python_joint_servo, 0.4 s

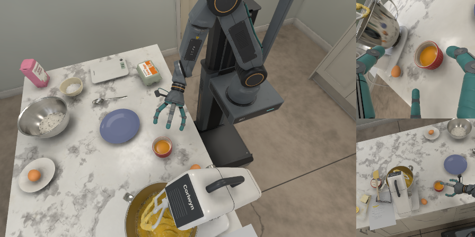R joints 103 24 140 87 64 -13, 160 -438 119, 69 -53 -50, -52 11 -85, 121, tips 0 -68 147, 59 34 147, -59 35 147. Torso joints 547. Camera 554 -512 813, -50 15 -85, 33 94 -3
arm.servo_j([1.803, 0.417, 2.450, 1.519, 1.124, -0.229])
arm.gripper.move(0.121)
arm.move_thumb(0.000, -0.068, 0.147)
arm.move_index(0.059, 0.034, 0.147)
arm.move_middle(-0.059, 0.035, 0.147)
torso.move(0.547)

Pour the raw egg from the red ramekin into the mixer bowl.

arm.servo_j([1.756, 0.494, 2.445, 1.654, 1.114, -0.092])
arm.move_index(0.058, 0.034, 0.147)
